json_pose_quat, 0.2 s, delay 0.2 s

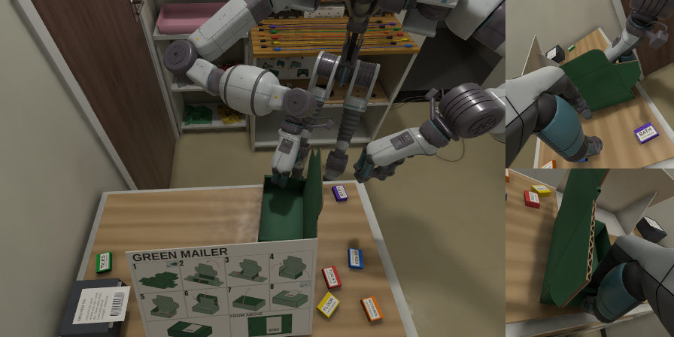R 566 -47 61, 3 1 -100, 100 -7 3, 0, tips 19 44 153, 25 67 154, 8 56 79. L 566 183 219, -1 1 -100, -55 84 1, 20, tips 21 -30 154, 22 -86 155, 9 -54 93. Base. Camera 1091 73 818, -56 -24 -79, -40 91 1
{"right": {"position": [0.566, -0.047, 0.061], "rotation": [0.009, 0.731, 0.682, 0.015], "gripper": 0.000, "thumb": [0.019, 0.044, 0.153], "index": [0.025, 0.067, 0.154], "middle": [0.008, 0.056, 0.079]}, "left": {"position": [0.566, 0.183, 0.219], "rotation": [0.002, 0.285, -0.959, -0.006], "gripper": 0.020, "thumb": [0.021, -0.030, 0.154], "index": [0.022, -0.086, 0.155], "middle": [0.009, -0.054, 0.093]}, "base": [0.000, 0.000, 0.000]}

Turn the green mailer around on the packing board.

{"right": {"position": [0.566, -0.031, 0.061], "rotation": [0.012, 0.777, 0.630, 0.011], "thumb": [0.027, 0.071, 0.142], "index": [0.030, 0.042, 0.142]}, "left": {"thumb": [0.022, -0.029, 0.153]}}
